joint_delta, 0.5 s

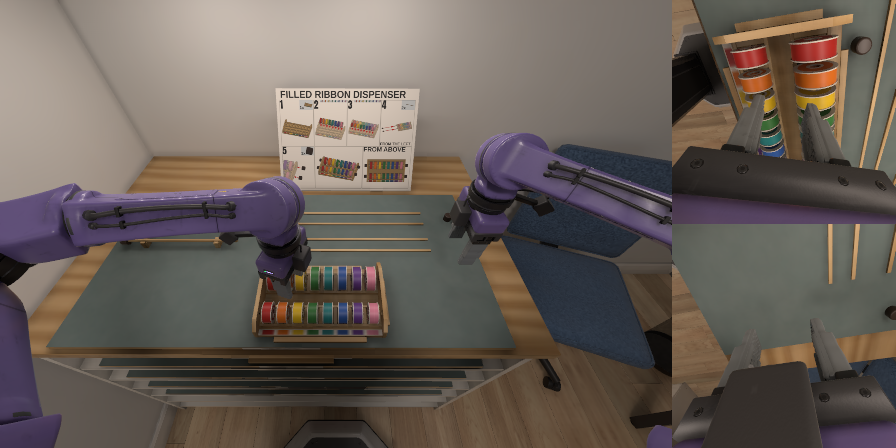R joints 112 62 75 111 -43 -110 -6, 467 -258 146, -1 0 -100, 100 0 -1, 57. L joints 106 40 79 120 -49 -101 0, 402 91 115, 0 0 -100, 95 -32 0, 42. Torso joints 700. Base. Camera 129 0 594, 66 0 -75, 0 -100 0

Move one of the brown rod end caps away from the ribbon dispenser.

L413503576387489421098500 B500500500
